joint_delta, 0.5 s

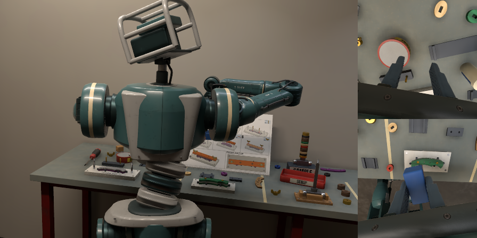R joints 114 63 -97 139 -72 91 -105, 292 -211 1027, 1 0 -100, 1 -100 0, 30. L joints 75 15 -72 64 71 -96 4, 569 93 906, 1 0 -100, -67 -74 -1, 47. Torso joints 383. Base. Camera -1115 44 1388, 97 -9 -21, -8 -100 5

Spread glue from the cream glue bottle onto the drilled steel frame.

R500500500499500500499491 L500499500498500500499500 B477437537
